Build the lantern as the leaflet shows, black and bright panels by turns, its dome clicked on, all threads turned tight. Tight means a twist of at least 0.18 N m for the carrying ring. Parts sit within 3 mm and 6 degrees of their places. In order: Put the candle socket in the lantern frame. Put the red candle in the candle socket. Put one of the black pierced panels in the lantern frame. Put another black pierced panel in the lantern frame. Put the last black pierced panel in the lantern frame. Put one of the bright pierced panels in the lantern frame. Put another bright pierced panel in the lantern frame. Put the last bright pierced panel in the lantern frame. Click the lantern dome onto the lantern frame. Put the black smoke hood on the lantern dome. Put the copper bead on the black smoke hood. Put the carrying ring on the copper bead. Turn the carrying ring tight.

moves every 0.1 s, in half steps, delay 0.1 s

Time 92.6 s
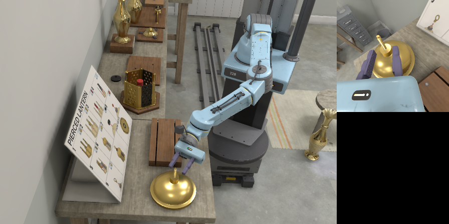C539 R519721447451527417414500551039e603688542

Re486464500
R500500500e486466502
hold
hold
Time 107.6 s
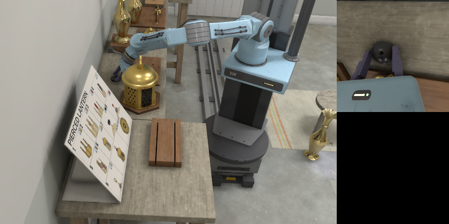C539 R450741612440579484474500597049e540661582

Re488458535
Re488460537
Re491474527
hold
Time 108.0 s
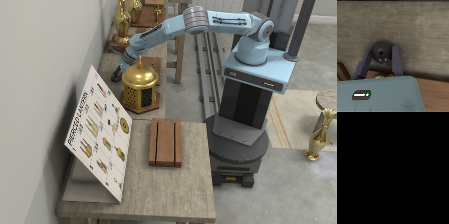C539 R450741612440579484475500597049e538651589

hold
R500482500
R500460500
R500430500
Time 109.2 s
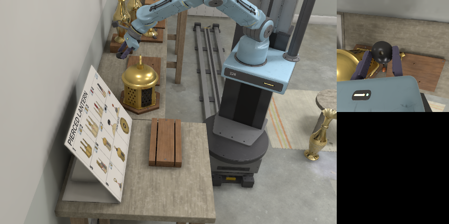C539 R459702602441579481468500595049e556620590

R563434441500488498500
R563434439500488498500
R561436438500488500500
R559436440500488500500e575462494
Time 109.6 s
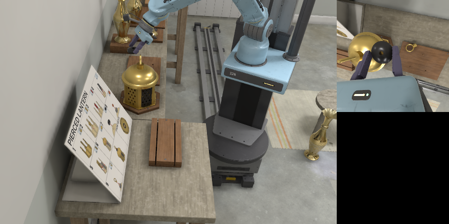C539 R475685587444579475458500591049e577605588

R559442442500488500500
R548472453502490500500
R532504469500494500500
R514518483
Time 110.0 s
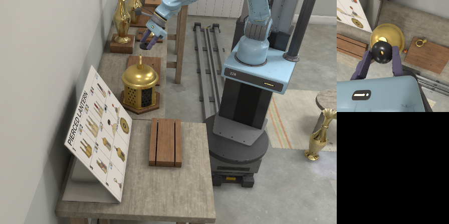C539 R486676577446579471452499588049e587601588

R505514494
R500510500
R500506502
hold
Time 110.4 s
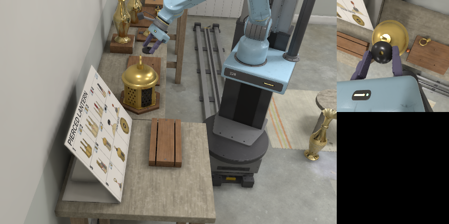C539 R488679575446579470451499587049e588601587

R500502500
hold
hold
R483498490
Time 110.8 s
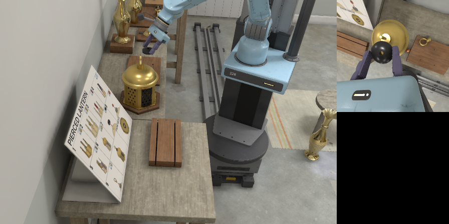C539 R488680575446579470451499587049e588601587

R468496480
R464500480
R470502483
R481508488
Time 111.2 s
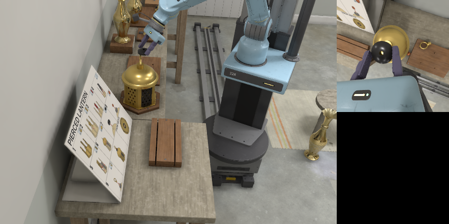C539 R482679571446579470451499587049e583605584

R493514493
R500514500
R500514502
hold
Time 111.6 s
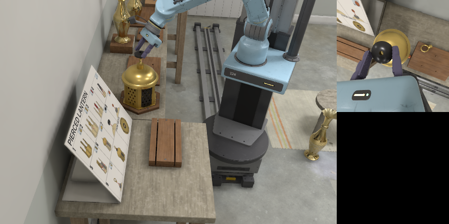C539 R480682570446579470451500587049e581607583

R500504500502500500500
hold
hold
R500512500
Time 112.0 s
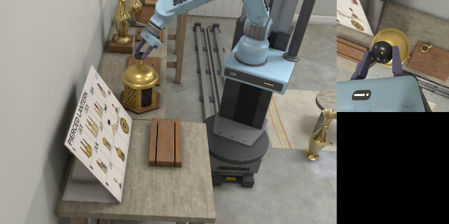C539 R480683570446579471451499587049e581607583

R500526500
R500536500
R500536500
R500528500
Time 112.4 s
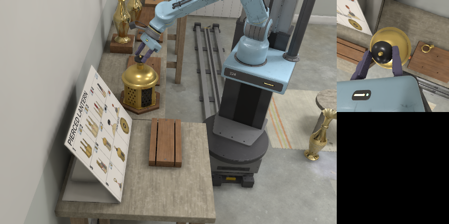C539 R480689570446579471451499587049e579610582

R500518500
R500508500
hold
hold
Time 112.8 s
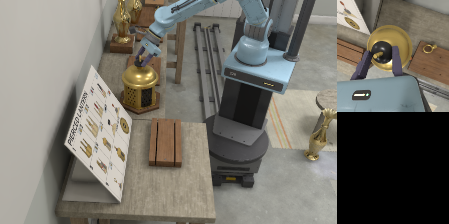C539 R480692570446579470451499587049e578610582

R500504500500500500510
R500504500500500500509
hold
hold
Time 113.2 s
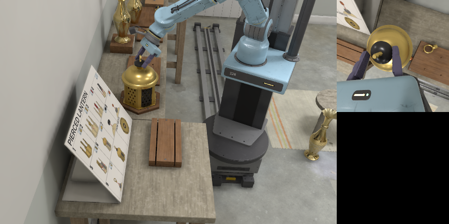C539 R480693570446579470451500587058e577610582

R500488500
R498472502
R498446504500498500500
R500420502500492502500e524472517
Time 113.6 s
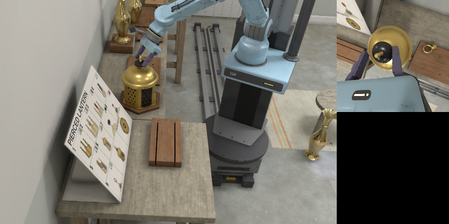C539 R480688570446579470451499587058e579608583

R502414504498484504500e519466530
R503434508497474506500
R502478522497466506500
R506536535495464506500
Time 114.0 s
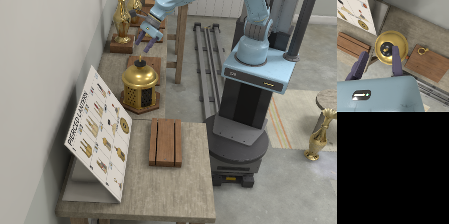C539 R480674571448577463441499580058e582602589

R507576545495464508477
R509586549495464508500
R510590551495462508500
R508588551495462508500e423544522
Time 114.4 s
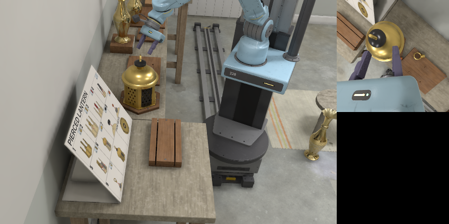C539 R482686581457573447421497561046e571603598

R510590551495462508500
R509592549495464506500
R509598541495464506500
R507600525495466506500
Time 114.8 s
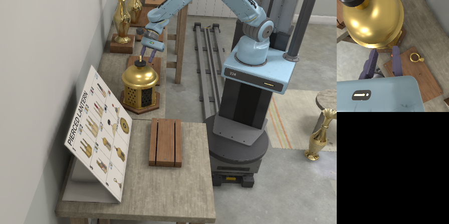C539 R484709593472568433406494534035e549618605

R505596513495470506500
R504580504498478504500
R502556500500486502500
R502534498
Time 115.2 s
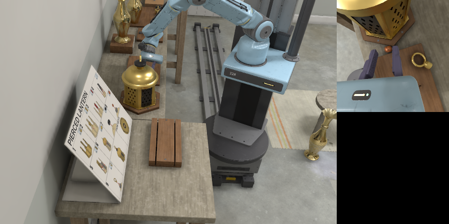C539 R485727596482566427402492516035e539630607

R500520500500498500500
R500508500
R500504500
hold
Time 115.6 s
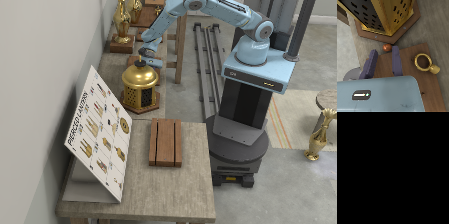C539 R485732595485566426401491513035e536634607

R500500500
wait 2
R499512494
R499522488
R499526488498502500500
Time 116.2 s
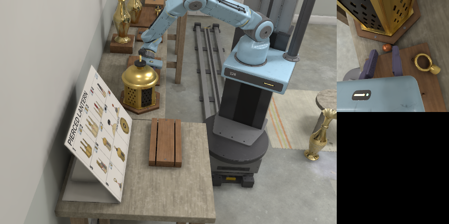C539 R485733595485566426401491513035e536635607

R499524490
R501522492500500500500
R503518490
hold
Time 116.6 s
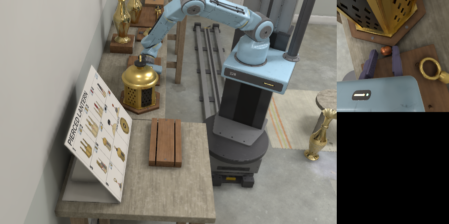C539 R485739592484565426401492514035e534640605

hold
R500500500500500500482
hold
hold
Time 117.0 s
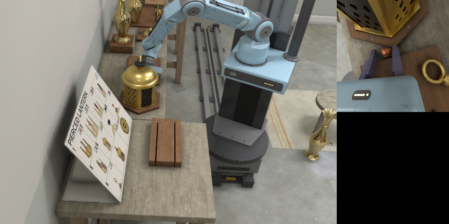C539 R485740592484565426401491514035e534640605

hold
hold
hold
hold
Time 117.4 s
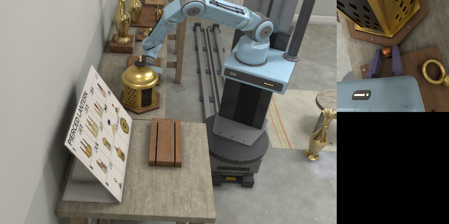C539 R485740592484565426401491513024e534640605

R500500500500500500490
hold
hold
hold
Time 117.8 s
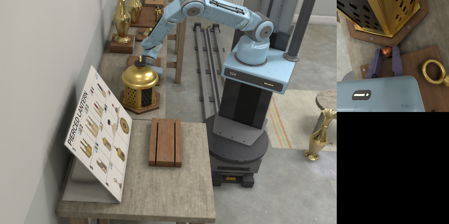C539 R485740592484565426401491513024e534640605

hold
R500482500
R500458502
R502430502506498501500
R500412500512496503500e546436481
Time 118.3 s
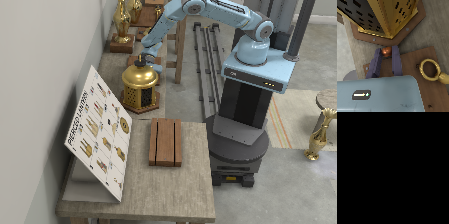C539 R485733592484566426401491513024e538633605

R500402500522494504500
R500406498532492506500
R499420490535490508500
R498438482535490508500
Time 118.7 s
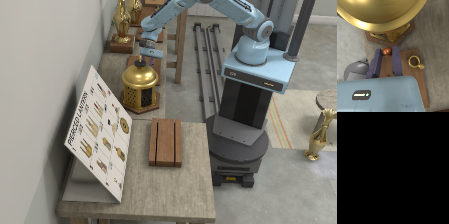C539 R485715592485576436401487507024e548622600

R496450477535490508500
R497454475535490508500
R497458473535490508500
R497458473535490508500
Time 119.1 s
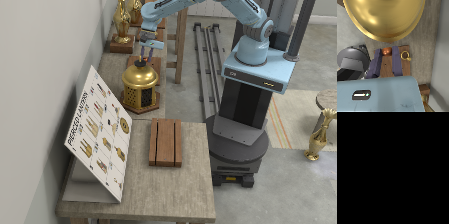C539 R485701587484590460402480493024e563616587

R497458473535490508500
R497456473535490508500
R495456475535490508500e538520452
R497454475535490510500
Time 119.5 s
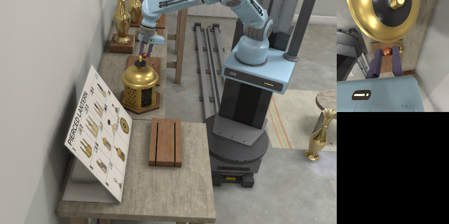C539 R484692581480597484405477480024e572618577

R497456473535490510500
R497454475535492508500
R495454475535490508500
R495452473535490508500
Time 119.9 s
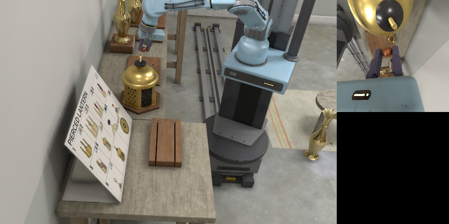C539 R483681575474596509408478467024e578623569

R495452473535490508500
R495454475535490508500
R495452473535490508500
R495452473535490508500
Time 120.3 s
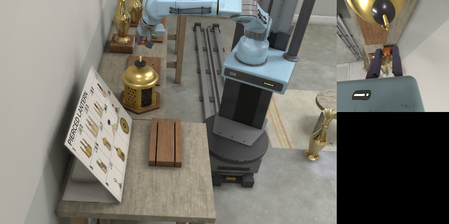C539 R483672570468590529412483455024e580627565

R495458475535490508500
R496472477535490508500
R496512485533490510500
R497552492531490508500
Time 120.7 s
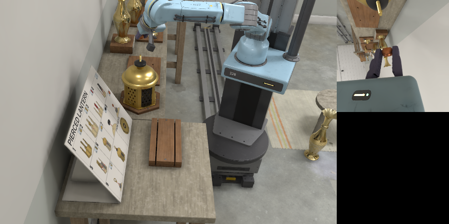C539 R482663565460577549417491445024e580634561

R498566498526494505500
R498556500516496504500
R500540502508498503500
R502524500
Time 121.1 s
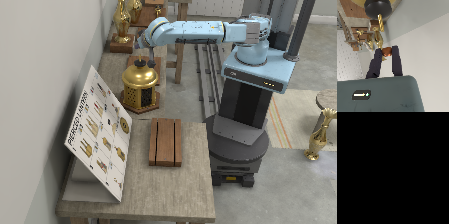C539 R481675564453565560420498440024e583646553

R500510500
R500506500
hold
hold
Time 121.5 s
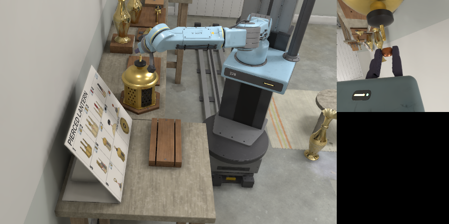C539 R481679564453564561420499440024e584649552

hold
R500508500
R502514500
R502516500
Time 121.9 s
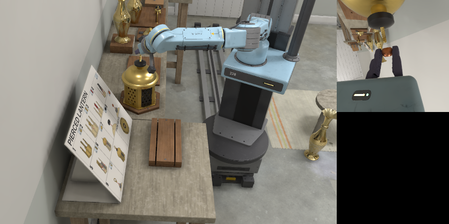C539 R481680564453564561420499440024e584649552

R502514500
R500514500
R500512500
R500506500
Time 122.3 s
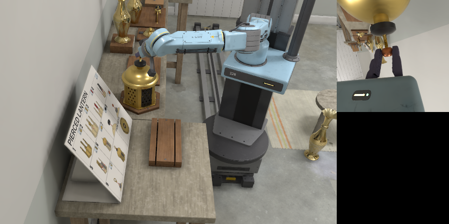C539 R481683564453564561420499440024e585651551

R500502500
hold
hold
R500514500
R500526500
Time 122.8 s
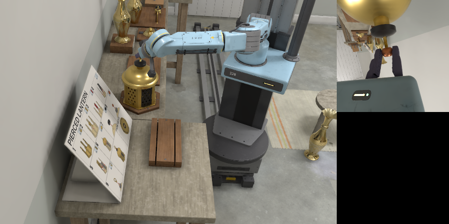C539 R481684564453564561420498440024e585651551

R500528500
R500520500
R500510500
R500504500
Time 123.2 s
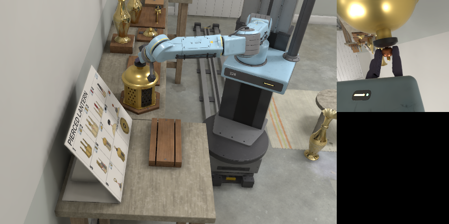C539 R481689564453564561420499440024e585654550

hold
hold
R500504500500500500510
R500504500500500500509
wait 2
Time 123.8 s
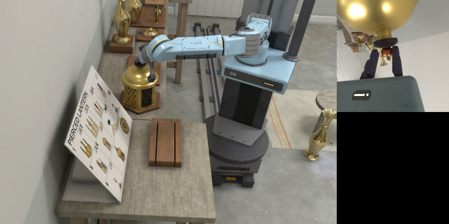C539 R482689564453564561420499440033e585654550

R498494500
R496476498
R496448502498500498500
R495426508496500498500
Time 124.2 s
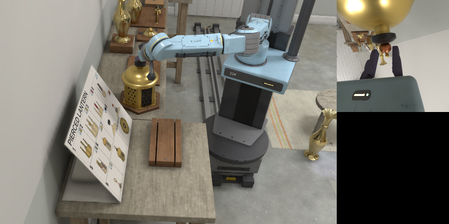C539 R481686563453564561420499440033e584653551

R486440531491498493500
R475484564480498484500
R464520587472498479496e455454543
R463532592470498479500e444456550
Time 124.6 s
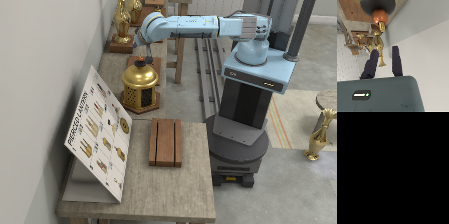C539 R476678576460576551421499439032e577640559

R466536591470498479500
R463534593470498477500
R466534587470498477500
R466536585470496479500
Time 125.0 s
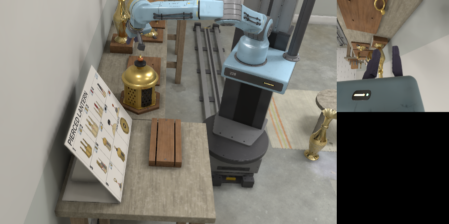C539 R469685593472590534421499438029e566633570

R469546579470496479500
R475560566470498477500
R483576546470498477500
R491592529470498479500
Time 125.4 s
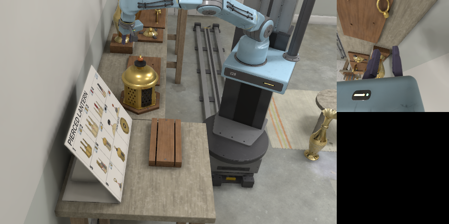C539 R463696609488598512422498437029e550630588

R497602512472498481500
R500602500476498481500
R502592496480498484500
R502576498483500488500
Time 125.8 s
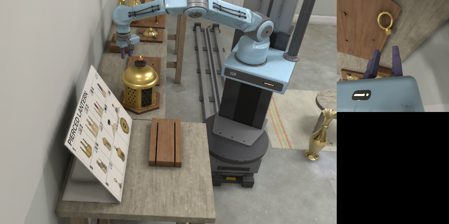C539 R462721611504599490423497436029e535642601

R502550498491500493500
R500530498
R500514500
R502506502
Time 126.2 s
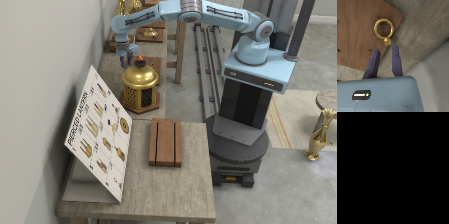C539 R462729611508599486423497436029e532646603

hold
R500502500
hold
hold
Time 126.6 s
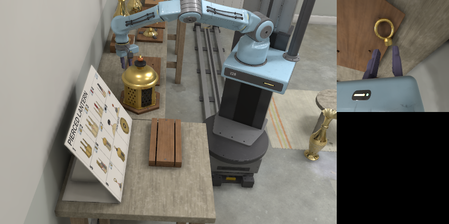C539 R462729611507599486423497436029e532646603

hold
R500512498
R500524498
R500532498
R502534498
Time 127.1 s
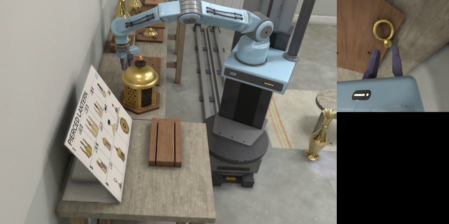C539 R462733611507599486423497436029e531649603

R504530498
R504522500
hold
R500504500
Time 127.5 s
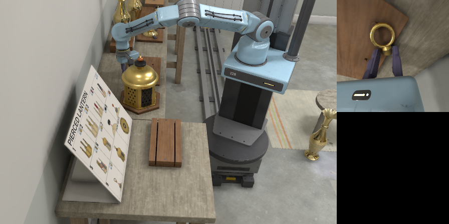C539 R463738611507599486423497436029e531652602

hold
R500500500498500500482
hold
hold
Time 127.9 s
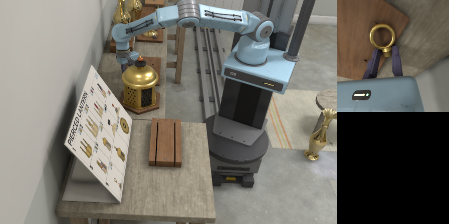C539 R463739611507599486423497436026e531652602

hold
hold
hold
hold
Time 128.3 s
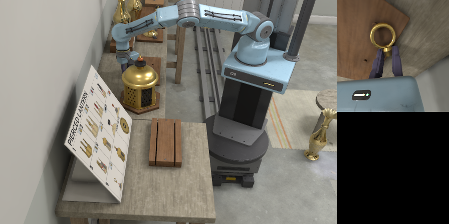C539 R463739611508599486423497436019e531651603

hold
R500482500
R500460500
R500432500496502500500
R500412496490506499500
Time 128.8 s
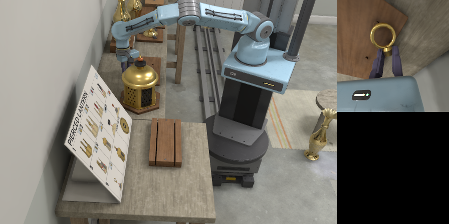C539 R463733611507599485423496436019e532646603

R503406492480512498500
R508414485472516499500
R511432475468516498500
R514448465468518496500
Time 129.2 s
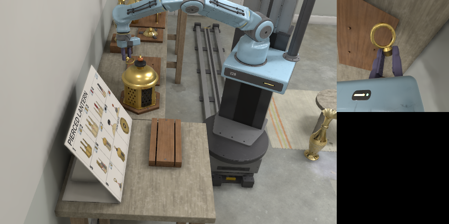C539 R464713608506595469417487446019e536633610

R515458459466518496500
R516458462468518498500e517466514
R516458464468518498500
R516458462468518498500
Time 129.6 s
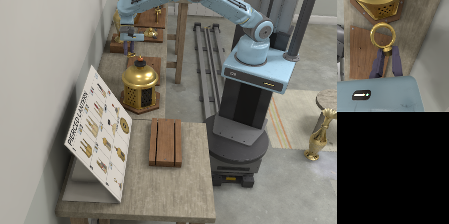C539 R468704600501584446410478462019e540625613

R514458463468518496500
R514458463468516496500
R514456463466516498500
R516454464466518498500
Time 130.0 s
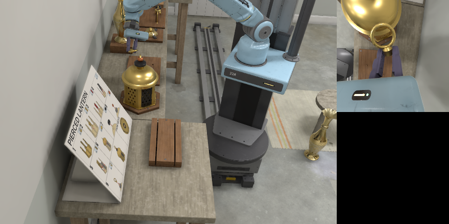C539 R471694592494569427406472481019e544617617

R516456464468518498500
R514458465468518498500
R514458465468518498500
R514456465468518496500
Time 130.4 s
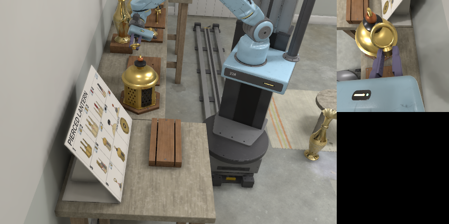C539 R474685584484549414404472502018e549611620

R514454465468516496500
R514456467468516498500
R514456465468518498500
R514456467468518498500
